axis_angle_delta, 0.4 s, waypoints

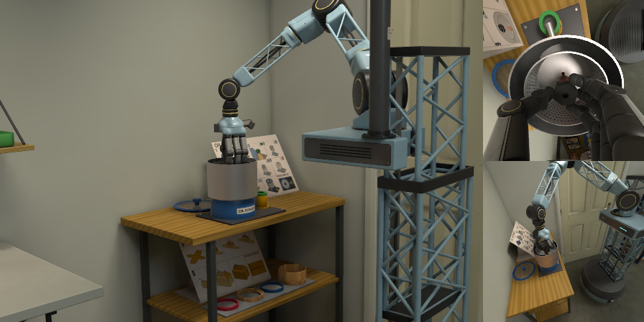R 707 -23 207, 0 0 -100, -93 37 0, 38, tips 0 -28 175, 30 17 176, 0 33 179, -30 17 176. Camera -914 1640 569, 68 -72 -15, -73 -68 -2

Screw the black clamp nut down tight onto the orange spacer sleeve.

position: -0.2 -0.1 0.1; rotation: 0.00 0.00 -1.00 44.3; gripper: 2.3; thumb: 0.0 1.5 -0.5; index: 0.0 -0.2 -0.1; middle: 0.0 -1.8 -0.4; ring: 0.0 -0.2 -0.1
